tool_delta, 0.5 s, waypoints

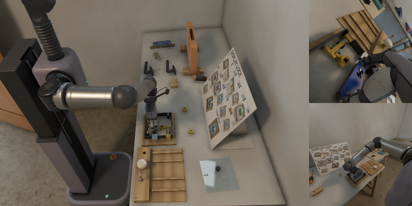R -81 936 796, -1 100 -1, -1 -1 -100, 70, tips 13 -1 105, 19 81 105, 5 81 105, -9 36 47. Base. Camera 1778, -6 70 71, 100 9 0

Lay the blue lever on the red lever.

R500501503500500500485t500521500i500489501m500489500r500500500
